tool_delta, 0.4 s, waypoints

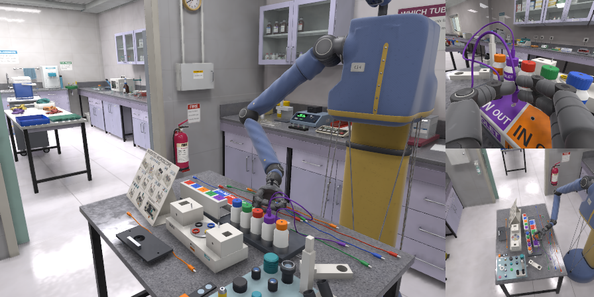R 176 581 1158, -27 10 -96, -96 -3 27, 1, tips 0 -19 160, 15 2 160, -15 7 162. Base. Camera 690, 0 27 96, 100 1 0

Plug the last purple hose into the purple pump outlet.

R495497504500500502499t500505497i500498499m500493497 B500500500
